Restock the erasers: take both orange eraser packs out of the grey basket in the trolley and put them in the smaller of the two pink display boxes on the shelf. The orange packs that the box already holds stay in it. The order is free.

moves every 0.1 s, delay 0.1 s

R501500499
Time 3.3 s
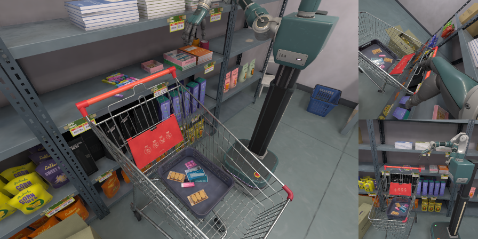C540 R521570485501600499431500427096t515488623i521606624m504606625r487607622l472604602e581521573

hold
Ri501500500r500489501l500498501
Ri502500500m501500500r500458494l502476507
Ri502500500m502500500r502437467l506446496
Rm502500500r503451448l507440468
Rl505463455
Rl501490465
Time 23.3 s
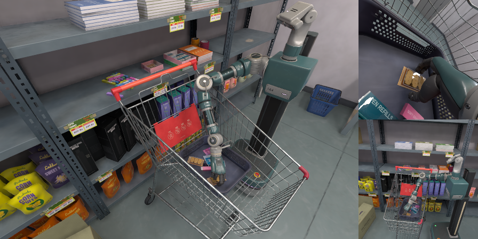C540 R551727387487599491523494403062t515508625i524585626m506585625r490540566l479539560e533627476

hold
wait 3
Rt500502500i500499500m500498500
Rt500504500i500496500m500495500
Rt500504500m500495500
Rt500504500i500496500m500495500
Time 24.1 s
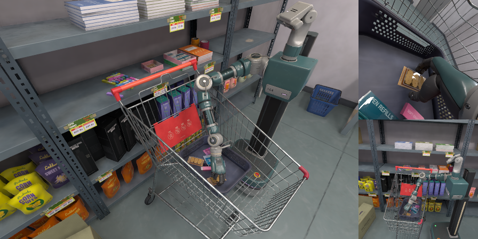C540 R551727387487599491523494403057t515511625i524583626m506582625r490540566l479539560e532627476

Rt500504500i500495500m500495500
Rt500504500i500495500m500495500
Rt500504500i500495500m500495500
Rt500504500i500494500m500495500
Rt500499500i500494500m500500499
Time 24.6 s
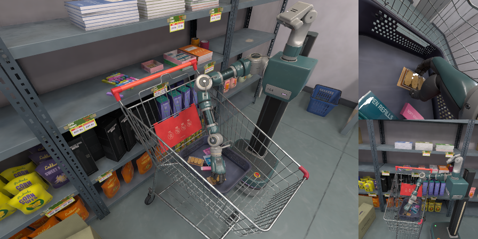C540 R551727387487599491523494403046t515515625i524577626m506576626r490540566l479539560e532627476

R501501500i500493500
Rt500501500i500498500m500499500
Rt500509499i499497499m500496500r500500499l500500499
Rt501515498i499495498m500493499r500500497l500500497
Rt501517497i499493498m500492498
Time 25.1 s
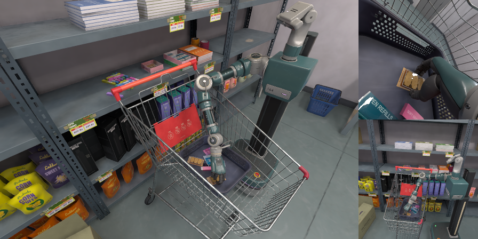C540 R551727387487599491523494403043t515515625i524573626m506574625r490540565l479539559e532628476

Rr500500497l501500497
Ri499492499m500492498r500500497
Rr500500497l501501498
Rr500500497l500500498
hold
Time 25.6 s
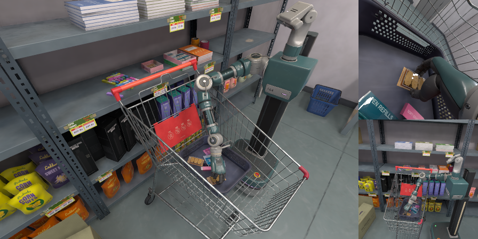C540 R551727387487599491523494403042t515516624i524572625m507574625r491540559l479539554e532628476

Rt502515498r500501497l500500498
R500499501
R500496501e500495499
R501491500r499501499l500501499e501491499
R502485499e501486498
R502482500e501483498
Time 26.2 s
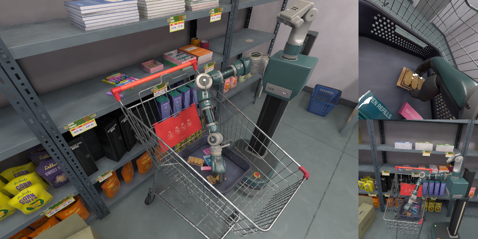C540 R550724387487599491523494403042t516516624i524572626m507574625r490541557l479540552e532624476

R501479500t500516498r500501499l500501499e500479499
R501476500e500476499
R501473500e499474499
R501475500e499476499
R501480501e500480499
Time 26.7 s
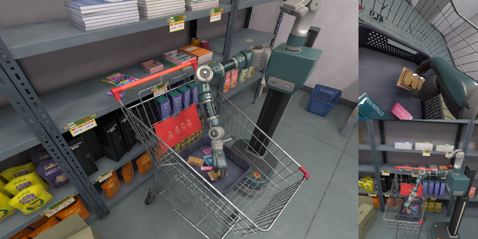C540 R550711387487599491523494403042t515516625i524572626m507574625r490542556l478541551e532612476

R501482501e501481499
R501478500e501478499
R501477500e501477499
R501475500e500476499
R501477500e500478499
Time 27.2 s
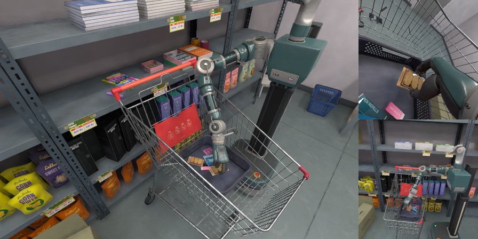C540 R550700387487599491523494403042t515516625i524572626m507574625r490542556l478541551e532601476

R501479500e500479499
R501482500e501482499
R501480500e501479499
R502477500e500477499
R502478500e500479499
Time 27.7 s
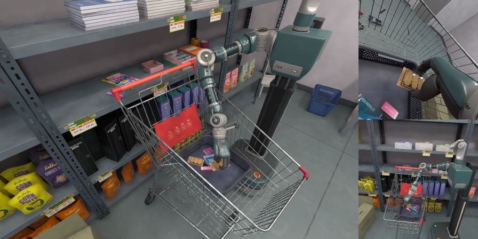C540 R550689387487599491523494403042t515516625i524572626m507574625r490542556l478541551e532590476

R501480501e500480499
R501480501e500480499
R501482500e501481499
R501480500e501480498
R501477500e500477499
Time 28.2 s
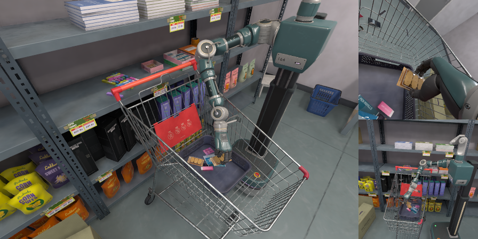C540 R550679387487599491523494403042t515516625i524572626m507574625r490542556l478541551e532580476

R502479500e500479499
R502482501e501481499
R501480500e501480499
R501476500e500476499
R501478500e500478499
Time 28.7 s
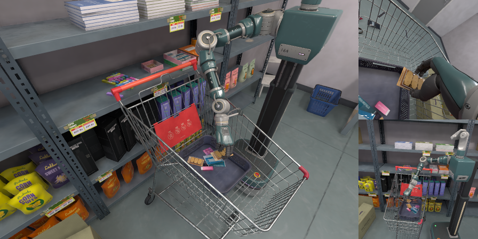C540 R550668387487599491523494403042t515516625i524572626m507574625r490542556l478541551e532569476

R502479500e500479499
R501480501e500480499
R501480500e500480499
R501482500e501482499
R502480500e501480498
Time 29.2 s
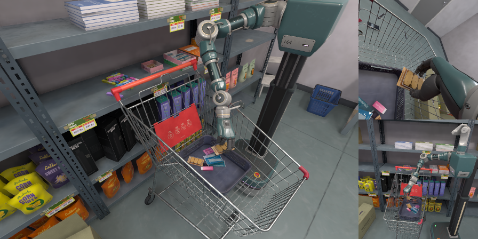C540 R550658387487599491523494403042t515516625i524572626m507574625r490542556l478541551e532559476

R502479501e501478498
R502478500e501478498
R502480500e501480498
R502484500e501483498
R501488501e501487499
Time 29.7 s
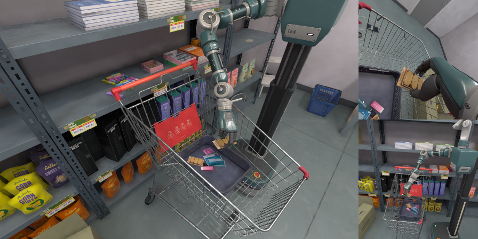C540 R550648387487599491523494403042t515516625i524572626m507574625r490542556l478541551e532548476

R501491500
hold
R502498500
hold
hold
R499492502498501499500
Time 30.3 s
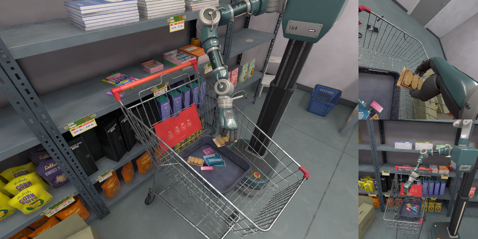C540 R550646387487599491523494403042t515516625i524572626m507574625r490542556l478541551e532546476

R495485503496504498500
R491480506494507497500
R488477508491508496500
R485475509489510495500
R483474509488511495500
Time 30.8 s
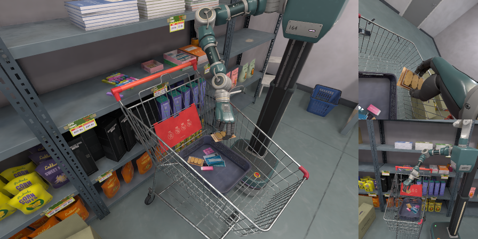C540 R546637389491598481513483402042t515516625i524572626m507574625r490542556l478541551e529550492

R482474510487511496500
R482475510486511497500
R482475510486511497500i500493499m499492498r500501500
R483475510486511497500
R483474510486511498500
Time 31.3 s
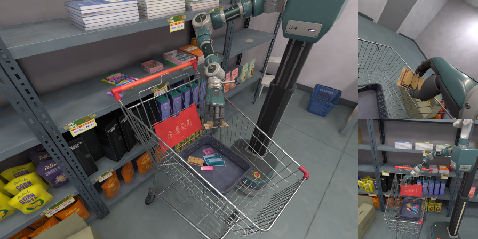C540 R536623393492591460491460409042t515516625i524572626m506574625r490543556l478541551e533561514

R483474510486511499500
R483474509485511500500
R484474509485510501500
R484474509485510502500
R484474508485510502500
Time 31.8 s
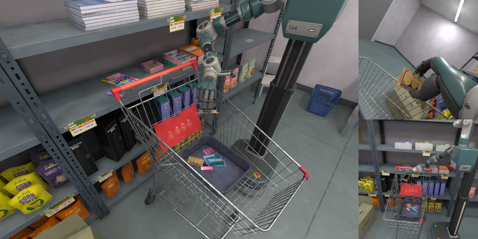C540 R526610398484578440475438426042t515516625i524572626m506574625r490543556l478541551e543574528

R485476508486510503500
R487478507488509503500
R489482506491507503500
R493487504493505503500
R497493502
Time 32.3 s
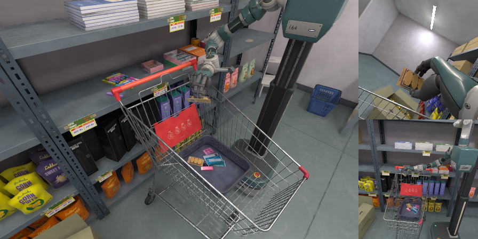C540 R518598402470564429468423445042t515516625i524572626m506574625r490543556l478541551e555587531

hold
hold
hold
hold
Re511509497
Re517514495
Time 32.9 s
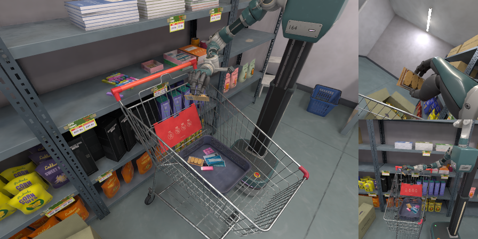C540 R517597402469562428468422447042t515516625i524572626m506574625r490543556l478541551e557589531

Re518515495
Re515513495
Re514512495
Re513511495
Re512511494
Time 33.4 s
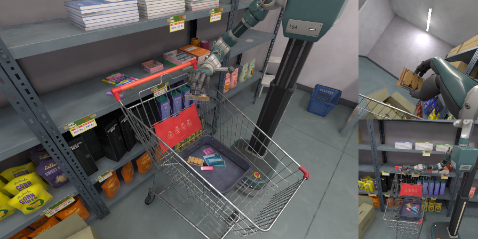C540 R517597402469562428468422447042t515516625i524572626m506574625r490543556l478541551e566596528

Rt499515497e513510494
Re513510493
Re513510493
Re514510492
Re516510490
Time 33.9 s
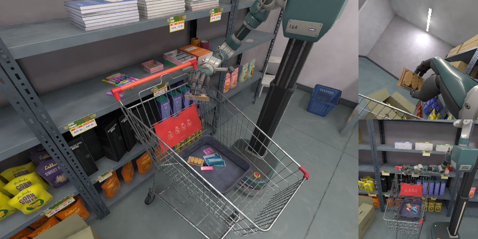C540 R517597402469562428468422447042t514516624i524572626m506574625r490543556l478541551e573602524

Re518511488
Rt502516498e520512486
Re522512483
Re526513479
R502500501e529513474
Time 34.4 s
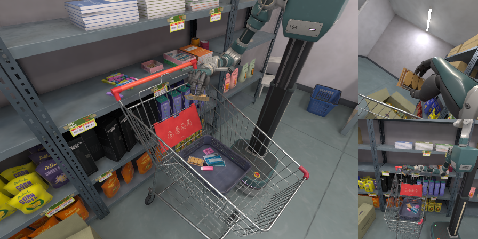C540 R517597402469562428468422447042t515516624i524572626m506574625r490543556l478541551e584608515

Re532512469
Re524507475
hold
hold
hold
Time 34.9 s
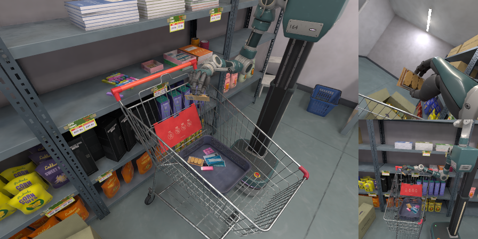C540 R518597402469562428468422447042t515516625i524572626m506574625r490543556l478541551e594611505

hold
R496498507499500500500
R489497515e482495520
R480496525e476492529
R475494532499499500500e474489532
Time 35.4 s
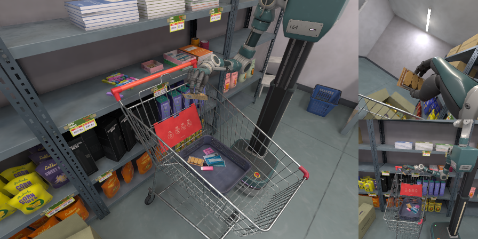C540 R514597406469561427468421447042t515516625i524572626m506574625r490543556l478541551e588610512

R471493538499500500500
R468493542499501500500
R468493544499502501500
R468492545498503501500
R470493545498505502500
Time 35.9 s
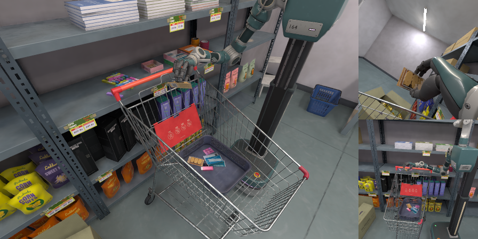C540 R497594427468560427467420449042t515516625i524572626m506574625r490543556l478541551e579603529

R471493546499506502500
R473494547499508503500
R473494547499510504500
R476495547499512504500
R478495548499515505500
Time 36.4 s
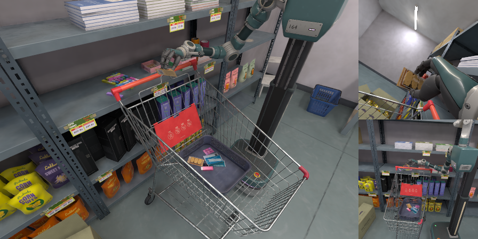C540 R481591452455556431464418456042t515516625i524572626m506574625r490543556l478541551e581602534

R480497549500517506500
R482498548500519506500
R484501548502519504500
R484503549503519503500
R484506550505519501500
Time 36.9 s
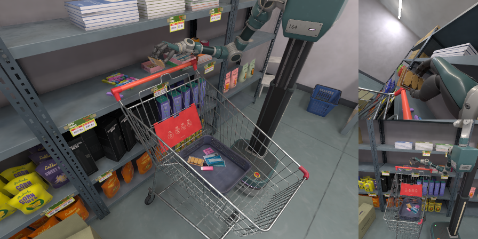C540 R470591479432553450459415467042t515516625i524572626m506574625r490543556l478541551e588603537

R484510549506518498500
R485512549507517496500
R486515549508516495500e501506487
R487519547509514492500e498508480
R488522547510513490500e492505482
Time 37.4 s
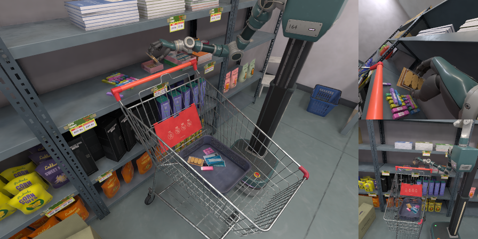C540 R461598506424561479445421471042t515516625i524572626m506574625r490543556l478541551e590604535

R488523547510513489500
R488523547510512488500
R487522547510508486500
R487521546509505484500
R488518544508500483500
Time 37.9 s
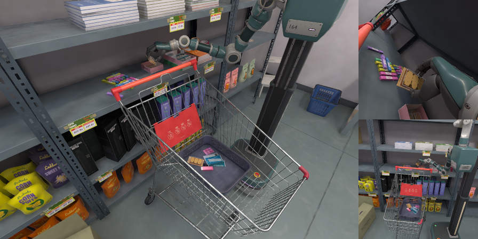C540 R455612532438579504424442471042t515516625i524572626m506574625r490543556l478541551e581601535

R490514540506495483500e471470532
R491510536504492483500
R493508531503491483500
R494505525503491485500
R495503520503491487500
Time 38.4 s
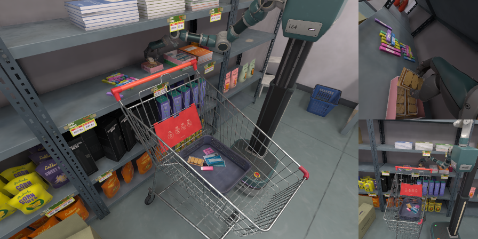C540 R451620552465593506414470458042t515516625i524572626m506574625r490543556l478541551e567585549

R496502516502493490500
R498502513502495492500
R500501509501497495500
R501499505501498497500
R502499502
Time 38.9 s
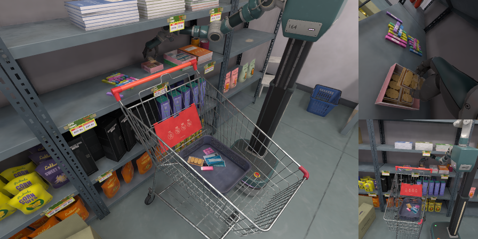C540 R449622559479598506416485449042t515516625i524572626m506574625r490543556l478541551e557574551

R502499500500499499500
hold
R502498500500500500500
hold
hold
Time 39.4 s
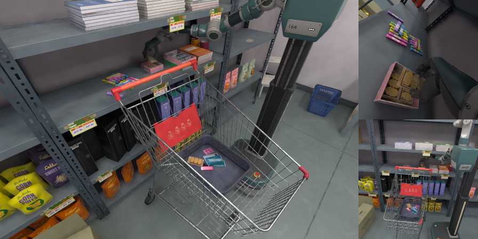C540 R449622560480598506416486448042t515516625i524572626m506574625r490543556l478541551e556573551

R503498499
hold
R503498499
hold
Rt502516497i499493498m500492497
hold
R503500499
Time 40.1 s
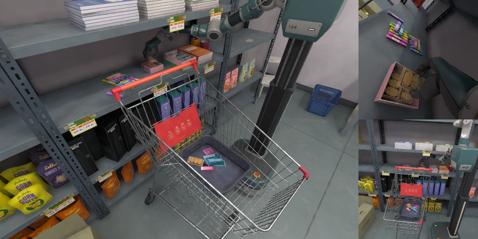C540 R449622560480598506416486448042t516516624i524572625m506573625r490543556l478541551e557574551

R504502499
R504504499
R504504499
R504504499
R504505499
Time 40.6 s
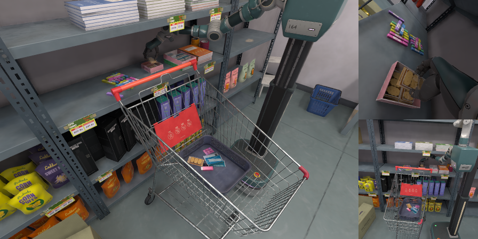C540 R450624559480598506416486448042t516516624i524572625m506573625r490543556l478541551e557575551

R504505499
R504505499t500515498
R503504500
R503504500
R502504499
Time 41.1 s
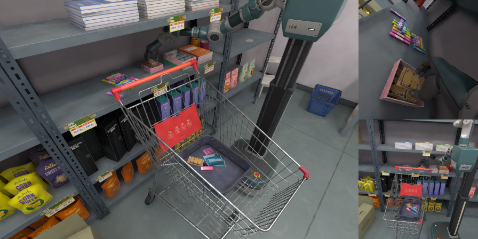C540 R450627559480598506416486448042t516516624i524572625m506573625r490543556l478541551e558576550

R503504499
R503504499
R503505500
R502505500
R502504500
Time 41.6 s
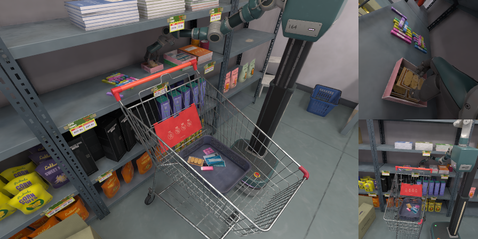C540 R451630559480598506416486448042t516516624i524572625m506573625r490543556l478541551e557576549

R502504499t499516497i499493499m500493498
R502504499
R502504499
R503504500
R503504500
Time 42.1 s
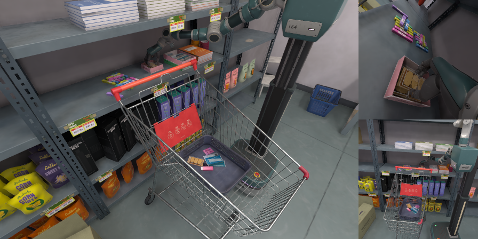C540 R450633559480598506416486448042t515516624i524572625m506574625r490543556l478541551e556576548

R503505499
R503498499
hold
hold
Rt502515498m500491498
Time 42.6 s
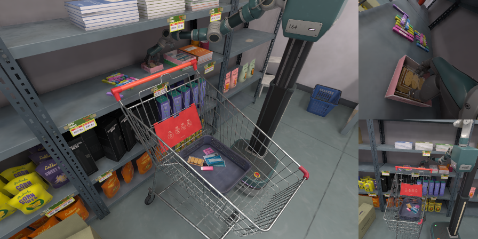C540 R450634559480598506416486448042t514516624i524572625m506574625r490543556l478541551e556576548

hold
hold
R502497499t501512499i500494499m500494498
R502496499t500504500i500498500m500498500
R502496500t499500500i500501500m500501500
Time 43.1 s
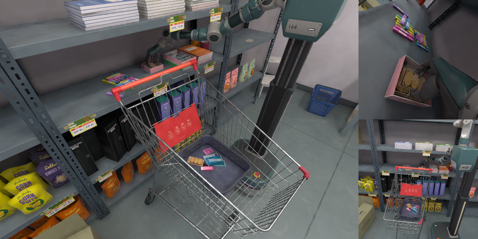C540 R450634559480598506416486448042t515516624i524572625m507574625r490543556l478541551e556576548

R503495500t500499500i500502500m500502500
R503489499t500499500i500502500m500502500
R503483497500500501500t500498500i500502500m500502500
R503476491498500504500t500495500i500508500m500506500r500499502l500499501
R504473482495500508500t500493500i500511500m500509500r500497504l500499503
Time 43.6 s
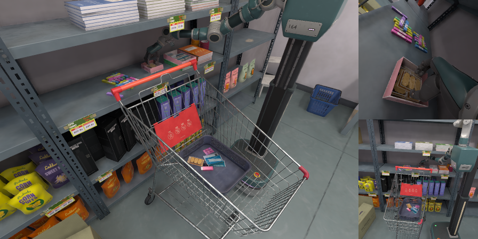C540 R450629559479598506416485448048t514513624i524575626m507577625r490543556l478541551e559577550

R506475474491499512500t501496500r500498507l501497504
R507478468489499515500l501499505
R507479465489499517500r500500504
R508479462488499516500l500500503
R510479459487497515500r500500502
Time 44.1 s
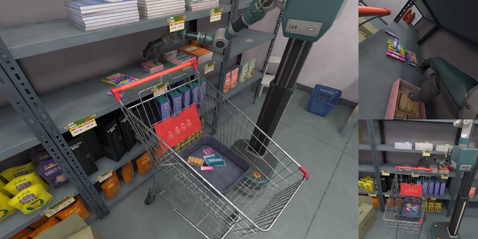C540 R451616543456589490424457452062t515508624i524585626m507585625r490541564l479539557e571591545

R512479456487495514500r500500502l500500502
R514479454487493512500
R516479453487492511500
R517479452487491510500
R517480452487490509500
